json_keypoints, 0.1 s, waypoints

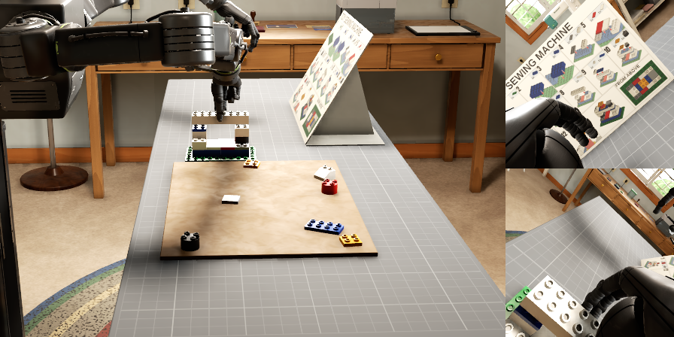R 427 71 100, -1 0 -100, 5 100 0, 26, tips 13 19 104, 19 58 105, 5 57 105, -8 36 47, -18 35 43. L 483 340 202, 0 0 -100, -100 1 0, 44, tips 13 -11 104, 20 -67 105, 5 -67 105, -9 -34 55, -18 -32 50. Base. Camera 392 -1668 565, 6 94 -32, 100 -6 0
{"right": {"points": [428.2, 71.4, 220.1, 426.1, 48.3, 100.2, 428.2, 94.0, 100.1], "thumb": [13.1, 19.2, 104.4], "index": [19.0, 57.6, 105.3], "middle": [5.4, 57.4, 105.2], "ring": [-8.1, 35.8, 46.7], "little": [-18.3, 35.0, 42.5]}, "left": {"points": [483.1, 340.4, 322.4, 451.2, 340.0, 202.4, 514.9, 339.6, 202.4], "thumb": [13.2, -10.9, 104.2], "index": [20.2, -67.1, 105.5], "middle": [5.4, -67.3, 105.1], "ring": [-8.6, -34.1, 55.3], "little": [-17.9, -32.4, 49.6]}, "base": [0.0, 0.0, 0.000]}

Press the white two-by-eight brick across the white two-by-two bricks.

{"right": {"points": [427.6, 71.1, 214.5, 426.2, 56.3, 94.5, 427.1, 87.3, 94.6], "thumb": [15.7, 47.4, 94.0], "index": [17.7, 43.0, 100.9], "middle": [4.5, 43.1, 99.8], "ring": [-8.2, 35.5, 46.9], "little": [-17.8, 34.5, 43.3]}, "left": {"points": [483.3, 340.0, 322.4, 451.3, 339.7, 202.4, 515.1, 339.3, 202.4], "thumb": [13.1, -11.1, 104.2], "index": [20.1, -67.5, 105.5], "middle": [5.4, -67.4, 105.1], "ring": [-8.7, -34.2, 54.9], "little": [-17.6, -32.5, 49.0]}, "base": [-0.2, -0.3, 0.000]}
